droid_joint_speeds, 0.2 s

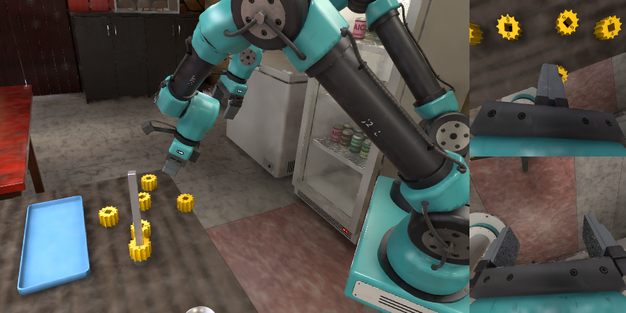R joints -10 36 95 149 -33 -28, 661 -80 255, 37 10 -93, 80 -55 26, 94. L joints -2 39 99 117 -35 76, 648 210 159, 38 19 -91, 45 -90 0, 0. Camera 156 800 602, 40 -79 -46, -88 -48 5

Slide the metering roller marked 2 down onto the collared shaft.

[0.00, 0.00, 0.00, 0.00, 0.00, 0.00, 0.00, -0.03, 0.01, 0.03, -0.04, 0.01, 0.06, 0.57]
